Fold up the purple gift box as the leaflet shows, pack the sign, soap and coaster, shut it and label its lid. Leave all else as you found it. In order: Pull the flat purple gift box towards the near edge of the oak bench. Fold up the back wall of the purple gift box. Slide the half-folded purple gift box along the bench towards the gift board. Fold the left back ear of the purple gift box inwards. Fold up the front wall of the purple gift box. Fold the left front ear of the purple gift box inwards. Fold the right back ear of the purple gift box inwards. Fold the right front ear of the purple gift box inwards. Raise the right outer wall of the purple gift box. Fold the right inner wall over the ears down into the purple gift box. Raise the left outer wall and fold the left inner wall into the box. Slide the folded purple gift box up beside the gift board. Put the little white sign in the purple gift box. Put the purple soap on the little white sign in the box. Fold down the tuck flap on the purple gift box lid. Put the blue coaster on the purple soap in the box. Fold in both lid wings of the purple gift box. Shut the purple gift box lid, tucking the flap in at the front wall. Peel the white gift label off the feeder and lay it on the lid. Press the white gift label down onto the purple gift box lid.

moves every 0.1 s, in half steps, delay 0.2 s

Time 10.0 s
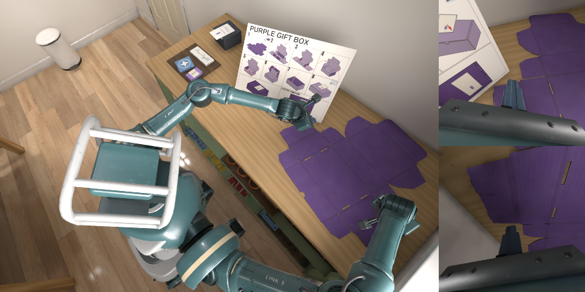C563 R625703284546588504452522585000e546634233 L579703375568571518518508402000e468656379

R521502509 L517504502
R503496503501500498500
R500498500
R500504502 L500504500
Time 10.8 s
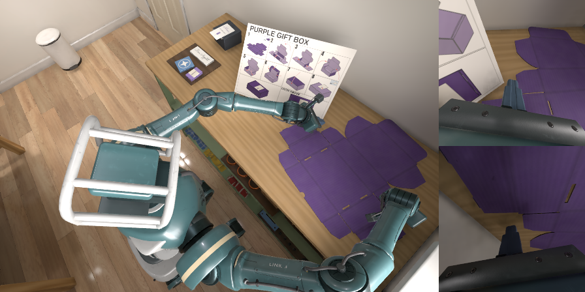C563 R631710289551586504455523586000e549637239 L585710375573567515520500402000e471663376

R500518498 L500518498
R500512498 L500512500
R500506500
L500504500
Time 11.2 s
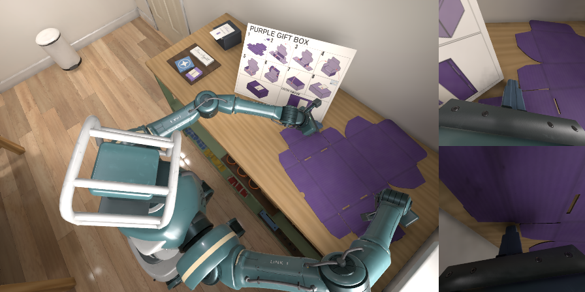C563 R631712289551586504455523586000e550639241 L585713375573567515520500402000e471665376

hold
hold
L500504502
L500508500
hold
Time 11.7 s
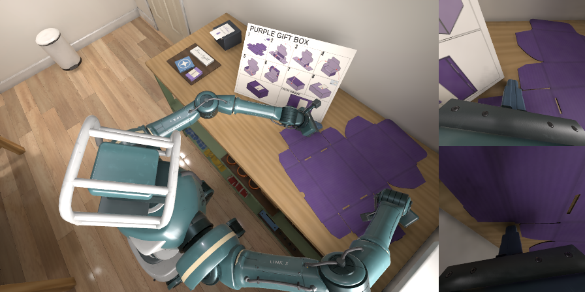C563 R631712289551586504455523586000e550639241 L585713375573566515520500402000e471665376

hold
B499500500
B490502500
L500508500 B476504499
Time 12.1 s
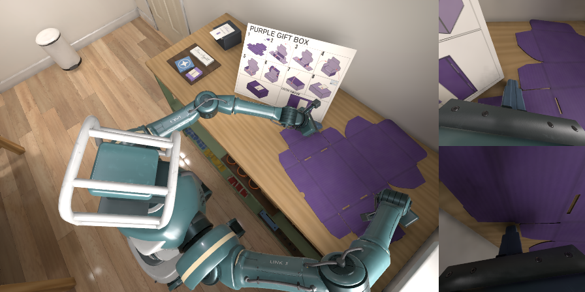C563 R631712289552586504455523586000e550639241 L585713375574566515520500402000e471665376

B460506498
B451506497
B449507497
B456506497
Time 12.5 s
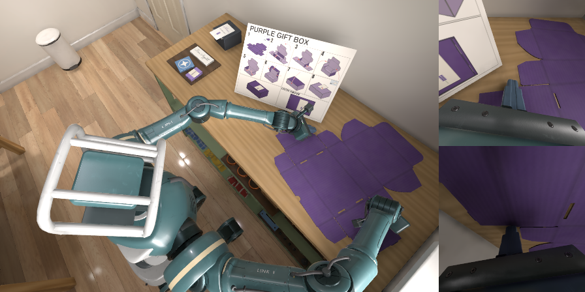C563 R619712281552585504455523586000e537639232 L573713367574566515520500402000e459665368

B469504498
B486502499
hold
hold
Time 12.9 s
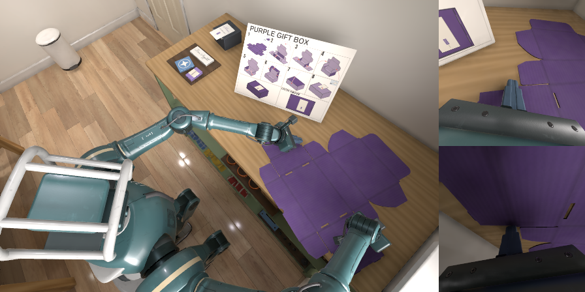C563 R606712271552586503456523587000e525639224 L561713358574566514519500402000e447665360

hold
hold
hold
R493506504503496505500 L487506491494510508500
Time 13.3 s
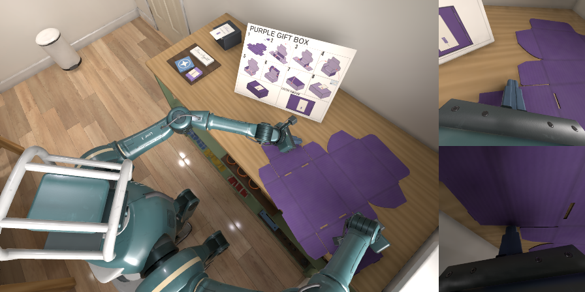C563 R606712271551586503456523587000e525638224 L562713358574566514519500402000e448665361

R481508507506492509500 L469510481489520513500
R463510509507490511500 L441510475485524516500
R451510510507488513500 L417510471484526518500
R445510511508488515500 L408510467484526518500
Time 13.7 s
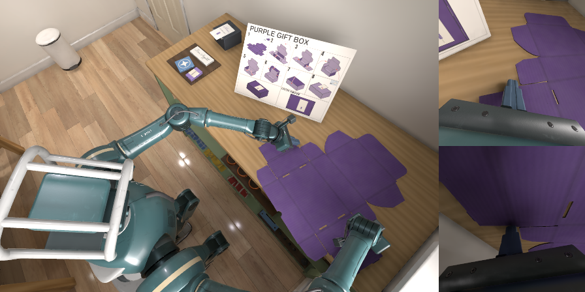C563 R603713271548588507452519585000e525638220 L555713356570571502508495401000e443665367

R443510512508488515500 L407508463484526518500
R441510512508488515500 L403508457482526521500
R447510509508490515500 L408508458482526521500
R457512508508490515500 L427508462482528521500
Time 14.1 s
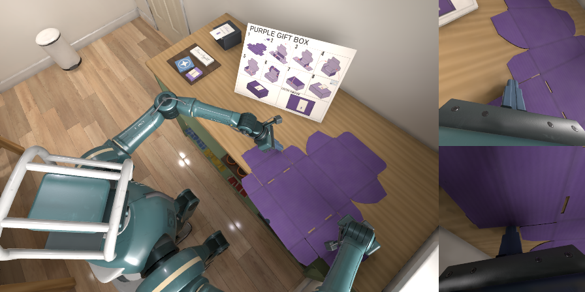C563 R593713273540590515444511582000e522638213 L537713350561577482492484402000e431664380

R463506507507490513500 L448508473482524519500
R460480505504492509500 L474498488477514516500
R448454504 L491488498473504515500
R424452508 L503478503470498511500
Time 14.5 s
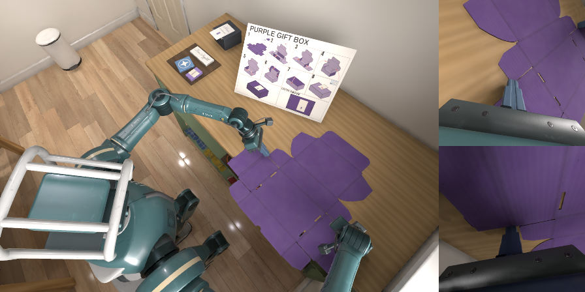C563 R586712273532592521438504579000e521638207 L526713345548580464480470407000e426667384

R402474501 L506474507472494511540
R390490497 L505476511472494511540
R388492498502500501500 L503476514472494511540
R388492498 L502478516471494509540
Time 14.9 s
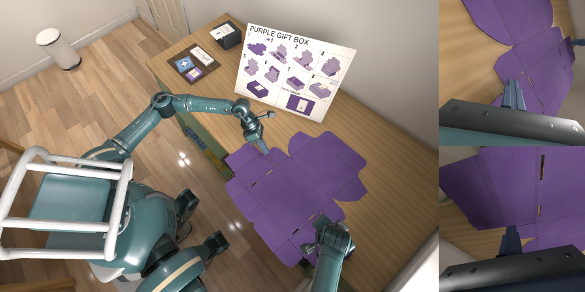C563 R567705273532592522438503578000e514634198 L526708346543575449486449415008e428670383

R394496497 L502476516471494509534
R421520498e489508480 L502478516471494509500
R452544499 L502478518472494511500
R479550499 L502480518472494511500
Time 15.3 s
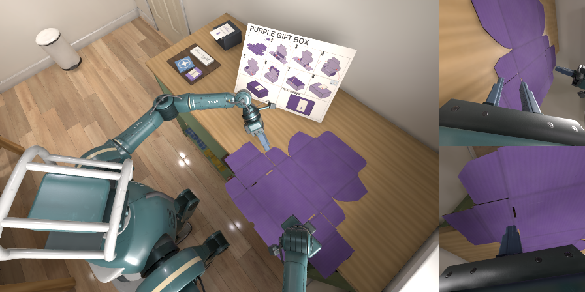C563 R545707272532592522438502579000e509634190 L527703350540564434495430429048e430673381

R492538500 L501482514472494511500
R498526500 L499492502471494509500
R500522500 L498504492473494508500
R500516500 L498508492483496506500
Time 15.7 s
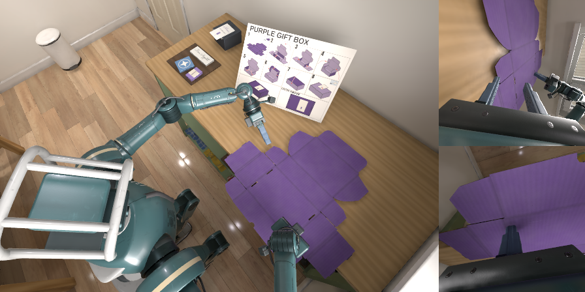C563 R543714272531592522438502579000e511636191 L527699352539553425502418443051e432675379

hold
hold
hold
hold
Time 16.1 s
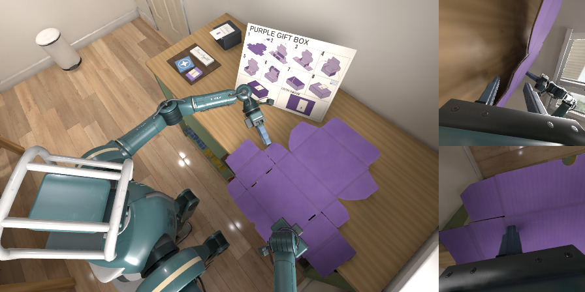C563 R543716272531592522438502579000e511636192 L527700351539548422506414450051e432677379

L505504488501504498500
L513508476503508497500
L521508466
L527508465501502498500
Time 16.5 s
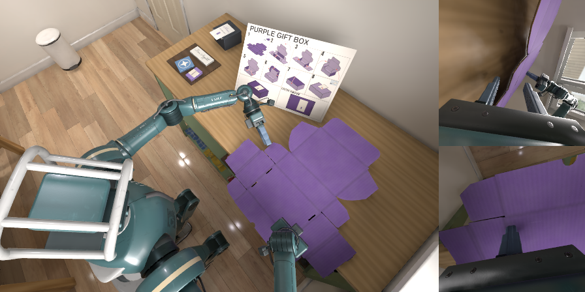C563 R543716272531592522438502579000e511636192 L528701349537549421503414449051e434678377

L528508464
L525508467500500500475
L517500475
L507494488500500500460
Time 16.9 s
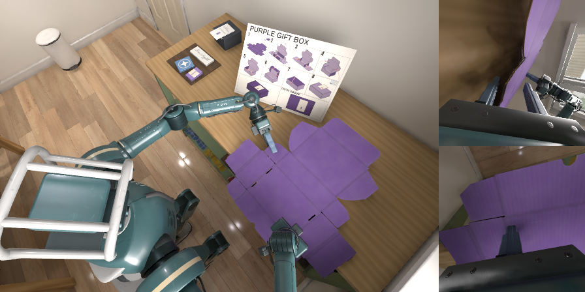C563 R543716272531592522438502579000e511636192 L533703341537549421502415448046e439678372

L501492496500500500463
L501492496
L501492494
L501492494
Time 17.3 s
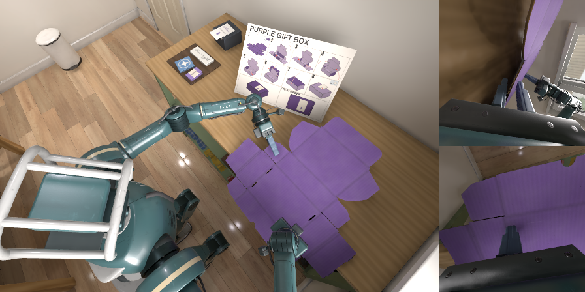C563 R543716272531592522438502579000e511636192 L534701339536549421502414448006e440677371

hold
L500498500
hold
hold
